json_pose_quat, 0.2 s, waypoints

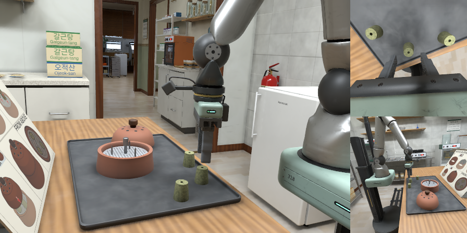R 336 -94 76, 0 0 -100, -33 -95 0, 52. Camera 631 460 298, -36 -91 -22, -93 36 5
{"arm": {"position": [0.336, -0.094, 0.076], "rotation": [0.000, -0.986, 0.165, 0.001], "gripper": 0.052}}

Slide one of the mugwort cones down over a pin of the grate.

{"arm": {"position": [0.337, -0.094, 0.061]}}
